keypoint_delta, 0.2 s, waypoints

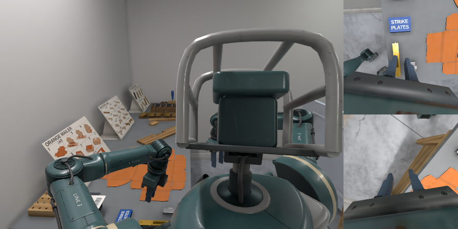R 198 507 883, 1 100 0, -78 1 -62, 41. L -97 529 684, -24 97 10, 36 -1 93, 20. Base. Camera 656, -1 29 96, 100 3 0

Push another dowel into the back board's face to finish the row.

R500500500 L500500500 B528531489
